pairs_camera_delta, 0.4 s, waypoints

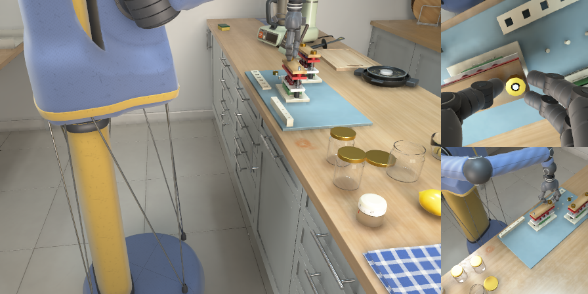R 297 -393 1600, 1 88 48, 31 -46 83, 29, tips 0 -26 177, 15 25 178, -15 25 178. Base. Camera 1518, 0 -87 -48

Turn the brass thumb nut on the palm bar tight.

position x=+1 y=-1 z=-1 rotation rx=+0.1 ry=-34.8 rz=-19.1 grip=+1 thumb thumb_x=+0 thumb_y=+0 thumb_z=+0 index index_x=+0 index_y=+0 index_z=+0 middle middle_x=+0 middle_y=+1 middle_z=+0 | base forward=+0 left=+0 turn_left=+0.0
